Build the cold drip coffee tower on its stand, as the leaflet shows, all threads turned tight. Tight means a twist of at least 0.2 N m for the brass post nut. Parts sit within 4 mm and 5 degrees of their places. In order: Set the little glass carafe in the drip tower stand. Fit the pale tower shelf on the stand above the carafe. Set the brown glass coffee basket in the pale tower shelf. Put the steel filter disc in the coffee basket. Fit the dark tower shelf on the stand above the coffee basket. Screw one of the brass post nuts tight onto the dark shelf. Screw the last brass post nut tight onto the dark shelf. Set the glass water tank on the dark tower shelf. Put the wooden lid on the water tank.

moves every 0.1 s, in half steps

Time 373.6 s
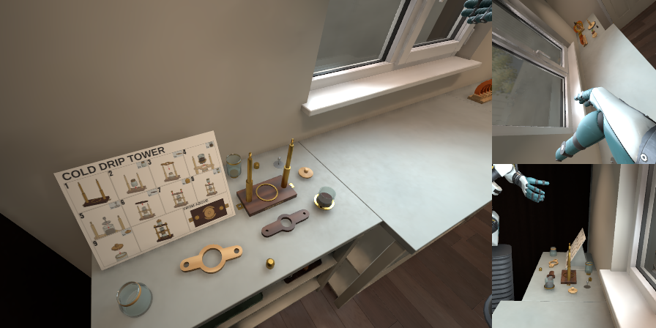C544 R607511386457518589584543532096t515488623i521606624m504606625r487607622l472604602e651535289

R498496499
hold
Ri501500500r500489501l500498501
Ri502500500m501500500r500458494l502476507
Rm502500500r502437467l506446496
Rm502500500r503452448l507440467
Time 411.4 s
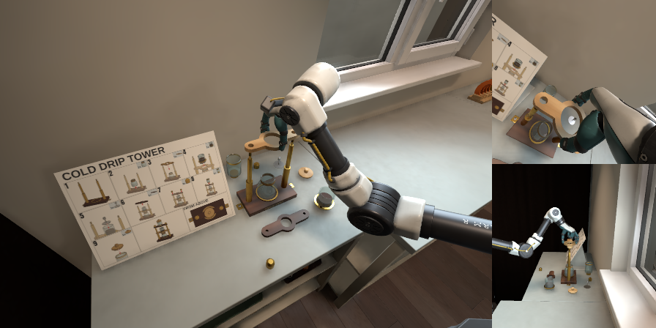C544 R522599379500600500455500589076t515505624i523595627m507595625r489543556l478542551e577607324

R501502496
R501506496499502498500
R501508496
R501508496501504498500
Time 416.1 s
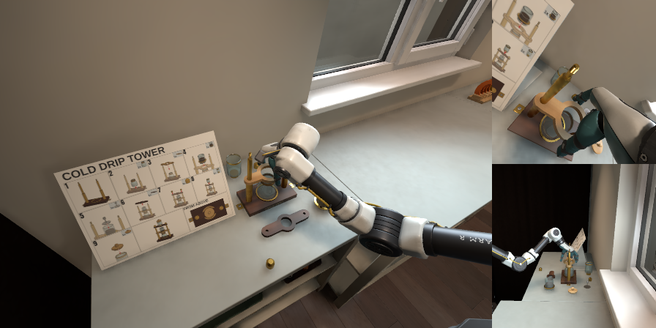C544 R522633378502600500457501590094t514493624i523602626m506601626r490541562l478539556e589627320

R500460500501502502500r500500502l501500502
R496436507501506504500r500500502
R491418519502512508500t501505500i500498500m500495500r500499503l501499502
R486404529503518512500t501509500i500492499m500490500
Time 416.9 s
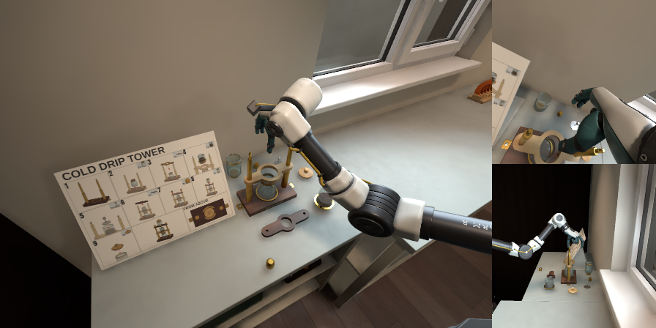C544 R516604389489599504475493597077t515501625i524594626m506592626r490540566l479539560e577607324

R496408530507530523500t500501500i500497500m500499500r500500499l500501500
R513432517507532525500t500508501i499490500m500496500r500500498l500500499
R531460505507532525500t500495499i500499499m500503500r500500501l500500501
R547490488507532525500t500496499
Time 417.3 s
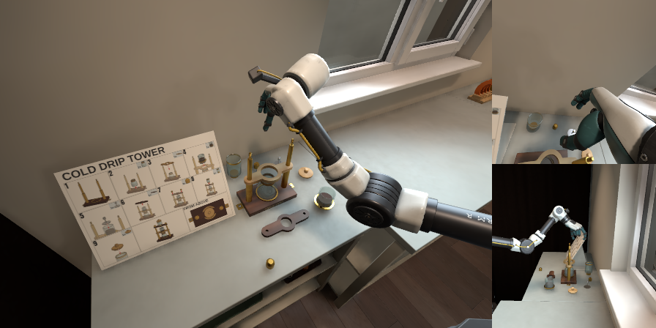C544 R517590393475596512497487599066t515508625i523588626m506588625r490540565l478539559e575602325

R560514476505532525500
R572538462505532525500i500501500
R582554455505532524500l501500500
R587566449506530521500
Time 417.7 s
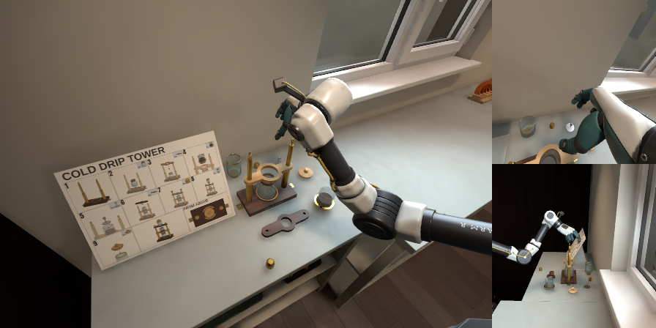C544 R529596388462590522520484597074t515503624i524592625m506591625r490540566l478539559e586618326

R588570447504530522500
R588572445504528522500
R588572445504530522500
R587570447504530522500
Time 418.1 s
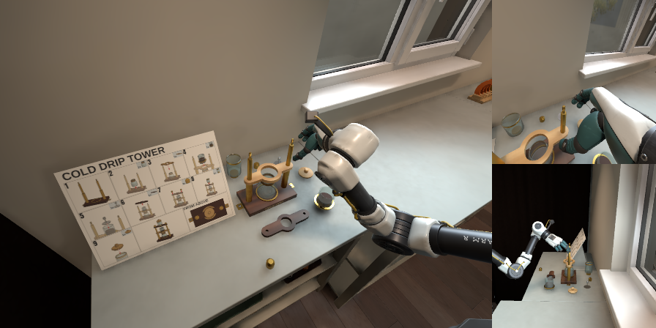C544 R543608380455583532538485591074t515503624i524592625m506591625r490540566l479539559e605636324

R588572447504530522500
R587572447504528522500
R586574445504528520500
R586572445504530520500
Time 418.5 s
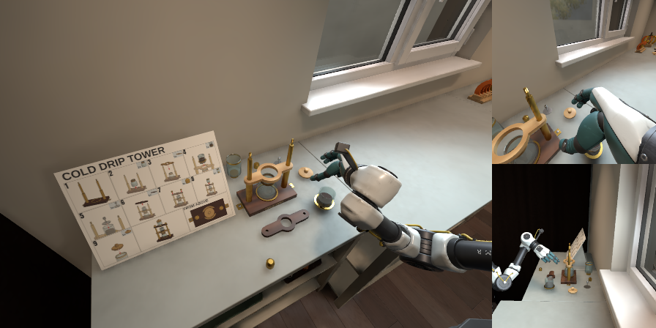C544 R562623370451574546559490580074t515503624i524592625m506591625r490540566l479539559e625647317

R584572446504530522500
R579568449504528520500
R572560454503526518500
R556544464504520513500
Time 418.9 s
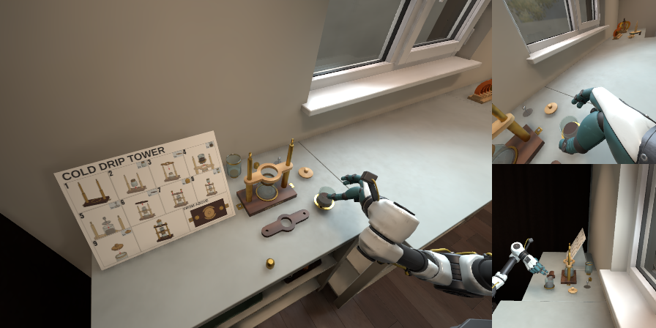C544 R577636361451566557574497567074t515503624i524592625m506591625r490540566l479539559e643654303

R538530474503514510500
R519516486
hold
R499500498500500500500
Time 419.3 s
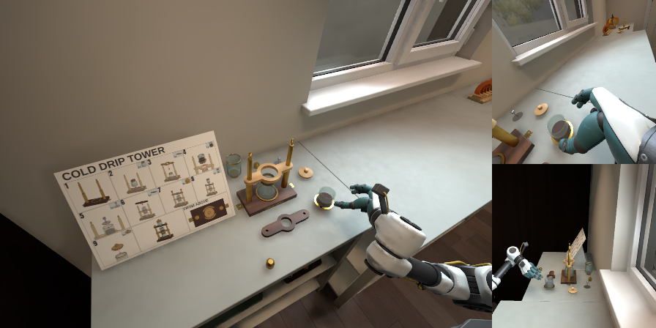C544 R582640358451563561578500563074t515503624i524592625m506591625r490540566l479539559e649655297

R499498498
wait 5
R499498498
hold
hold
R490510509
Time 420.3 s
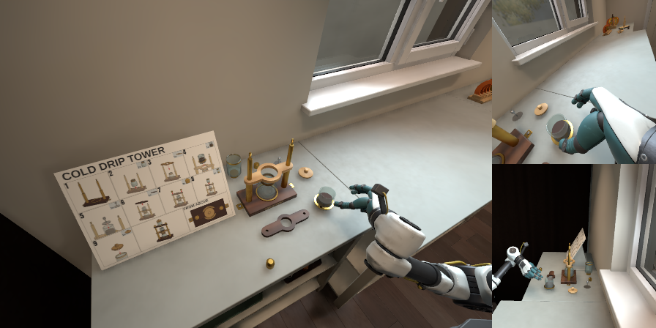C544 R582641358451563561578500563074t515503624i524592625m506591625r490540566l479539559e649655297

R481524520
R475532528
R474534531
R475530528
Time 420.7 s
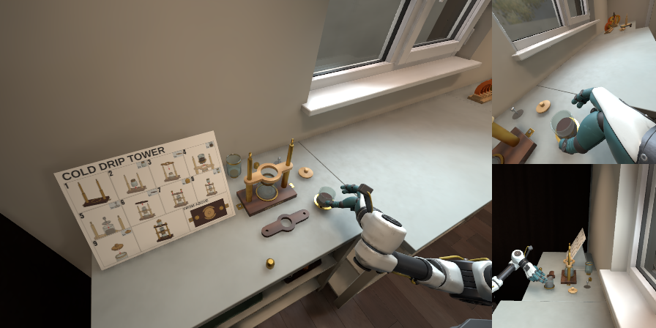C544 R577647364451563561578500563074t515503624i524592625m506591625r490540566l479539559e649654300

R478530525t500506500i500495500m500495500
R482526522
R483522520t500506500i500495500m500495500
R489512512t500505500i500495500m500495500
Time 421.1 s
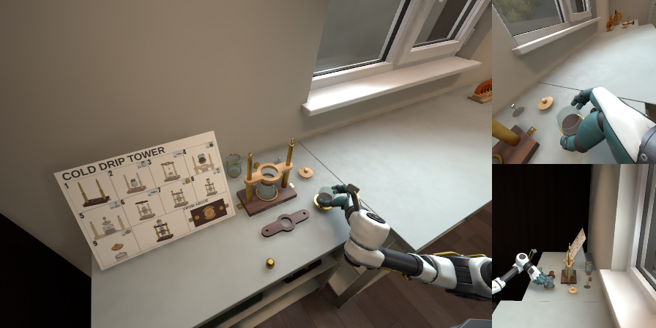C544 R574652368451563561578500563064t515508624i524587625m506587625r490540566l479539559e647654303

Rt500505500i500495500m500495500
Rt500505500i500495500m500495500
Rt500504500i500495500m500495500
Rt500504500i500495500m500495500
Rt500502500i500499500m500499500
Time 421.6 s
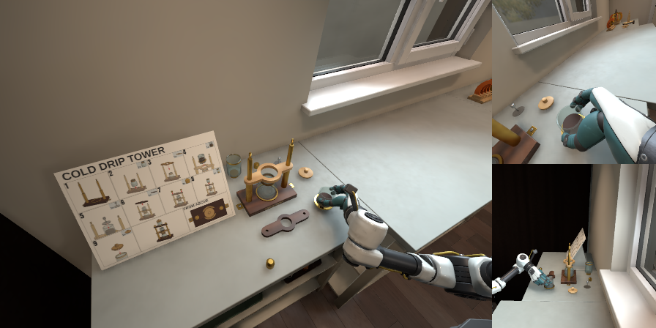C544 R574653369451563561578500563052t515513624i524580625m506580625r490540566l479539559e647654303

Rt500508500i500498500m500498500r500500498l500500499
Rt501514499i499495500m500496499r500500497l500500497
Rt501515498i499494499m500494498r500500497
Rt501515498i499491499m500492498r500500497l501501497
Rr500500497
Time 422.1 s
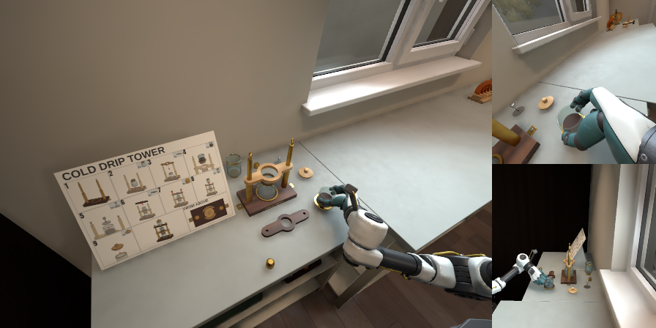C544 R574653369451563561578500563050t515515624i523580625m506580625r490540562l479540556e647654303

Rr500500497l501501498
Rr500500497l500500498
hold
Rt500515498r500501497l500500498
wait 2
R499476496r500501499l500501499
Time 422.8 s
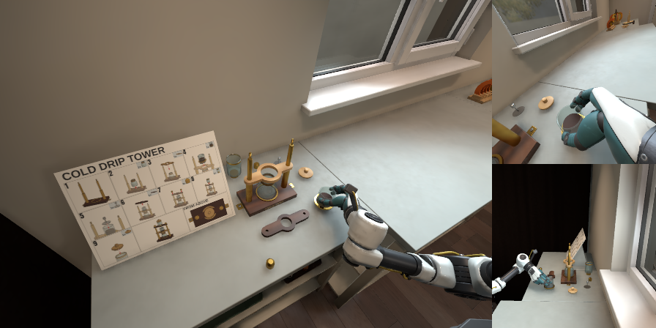C544 R574653369451563561578500563050t515515625i523580625m506580625r490541557l479541552e647654303

R497454497
R485426498
R472412498500498500500r500501499
R453398497
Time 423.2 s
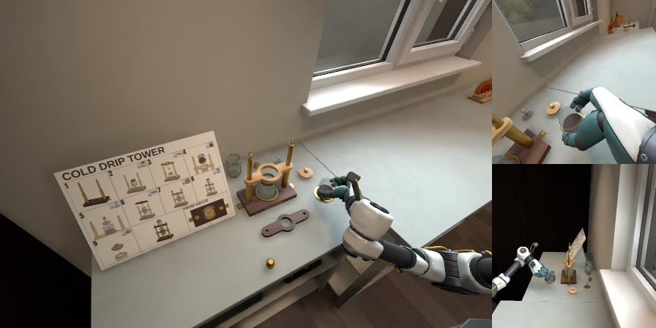C544 R570640369451563560577500563050t514515625i523580625m506580625r490542556l478541551e640653306

R440394495500496500500
R432390495500496500500
R432392495500496500500
R434390495500496500500
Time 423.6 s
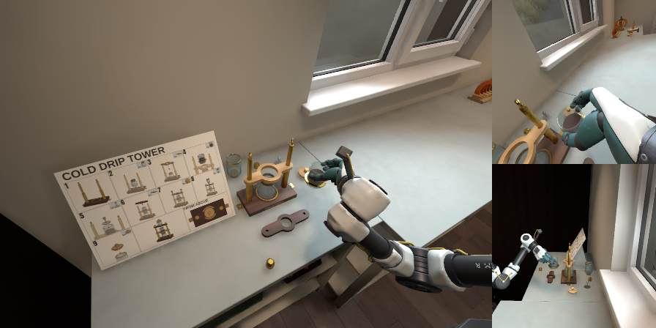C544 R557620368450563559576500565050t514515625i523580625m506580625r490542556l478541551e615650307

R432392495502496499500
R430392498502496501500
R423400502502496501500t502515498r499501500
R414422511501494502500
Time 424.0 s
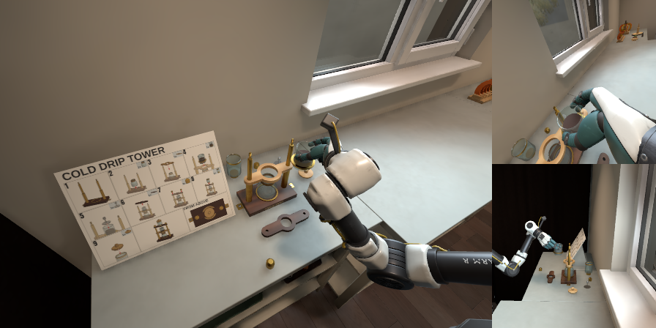C544 R543601369448563558574500567050t515515625i523580625m506580625r490543556l478541551e591638305

R406454522500494500500
R414506532500494500500
R428554538501494502500
R450580534
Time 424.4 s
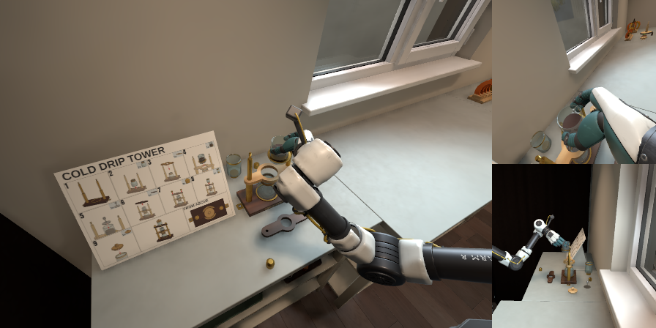C544 R526604375446564556572500570050t515515625i523580625m506580625r490543556l478541551e582631305

R466578527501496502500
R481562514
R493546504
R500524500
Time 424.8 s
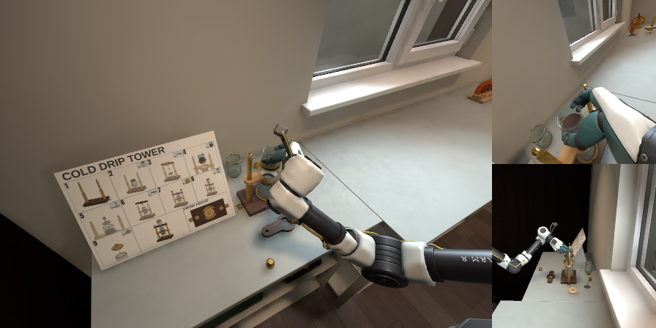C544 R522616378445563555571500570050t515515625i523580625m506580625r490543556l478541551e586635305

R501508498
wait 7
R503494497
hold
hold
hold
R501498498
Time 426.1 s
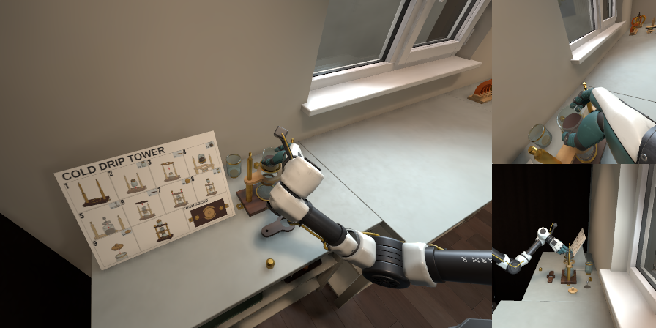C544 R523616378445563555571500570050t515515625i523580625m506580625r490543556l478541551e587635305

R502502499
R502506499
R504506499
R503506497
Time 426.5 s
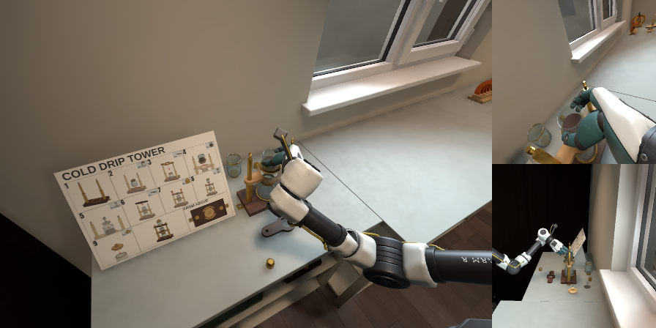C544 R523618378445563555571500570050t515515625i523580625m506580625r490543556l478541551e588636305

R501506498
R501506498
R501508498
R501508498
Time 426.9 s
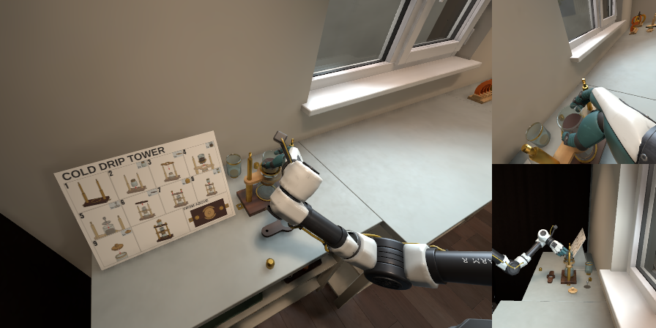C544 R523620378445563555571500570050t515515625i523580625m506580625r490543556l478541551e589637305

R501506498
R501506498
R501506498
R501508498t503515497m499493499
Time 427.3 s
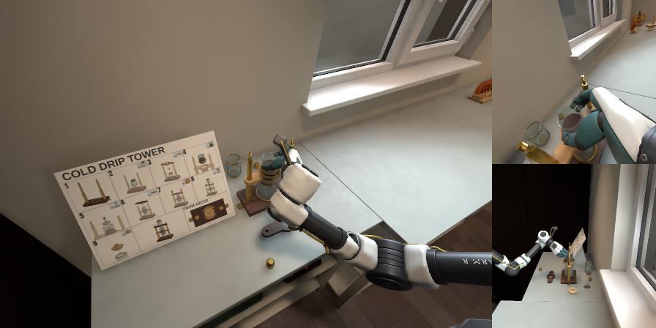C544 R523622378445563555571500570050t515515625i523580625m506580625r490543556l478541551e590638304

R501506498
R503504495
hold
R501498498
